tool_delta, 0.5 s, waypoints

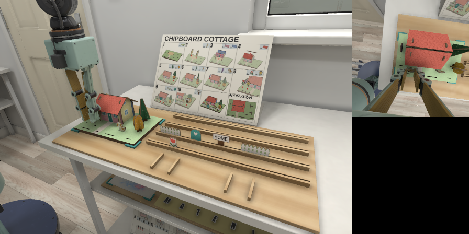R -308 312 637, 0 100 -1, 89 0 -46, 25. Base. Camera 382, -3 47 88, 100 6 0

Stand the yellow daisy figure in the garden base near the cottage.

R501500509500500500476 B500500500
